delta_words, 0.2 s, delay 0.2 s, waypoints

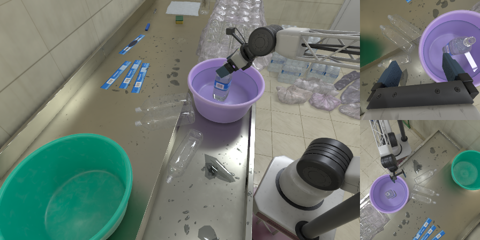R 181 500 712, -55 77 34, 53 1 85, 94. Camera 814, -1 76 65, 100 1 0

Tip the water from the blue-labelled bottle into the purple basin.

R right 28 down 15 away 34 tipaway 2 tipleft 3
